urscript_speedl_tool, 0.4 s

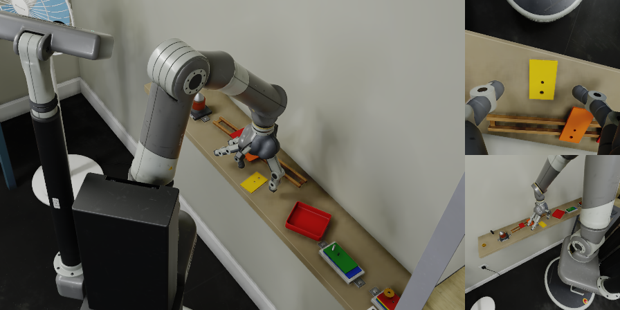R 170 1342 1225, 0 100 0, -74 0 68, 98, tips 0 -68 176, 30 124 157, 0 54 178, -30 124 157. Base. Camera 2268, 6 72 69, 100 -8 0

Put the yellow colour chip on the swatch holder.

speedl(in_tool([0.000, 0.000, 0.000, 0.00, 0.00, 0.00]), a=5)
rq_move(145)
set_thumb([0.000, 0.028, -0.001])
set_index([0.000, 0.000, 0.000])
set_middle([0.000, -0.037, -0.045])
set_ring([0.000, 0.000, 0.000])
set_base([0.000, 0.000, 0.000])
